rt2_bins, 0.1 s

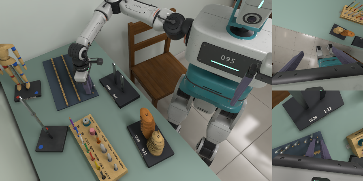R 331 -547 46, -1 -1 -100, 89 45 -1, 21. L 349 128 418, 0 0 -100, 0 -100 0, 128. Base. Camera 761 -12 884, -52 -31 -80, -51 86 0

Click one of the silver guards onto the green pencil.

0 128 128 124 128 128 128 214 128 128 128 128 128 128 0 128 128 128
